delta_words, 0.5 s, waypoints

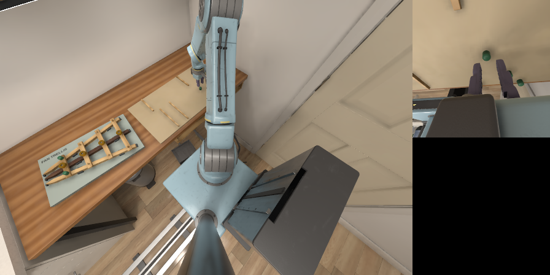R -44 608 655, -1 100 0, 63 0 78, 25. Base. Camera 1545, 0 90 44, 100 0 0

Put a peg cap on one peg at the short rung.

R right 2 down 34 away 2 ccw 1 B500500500
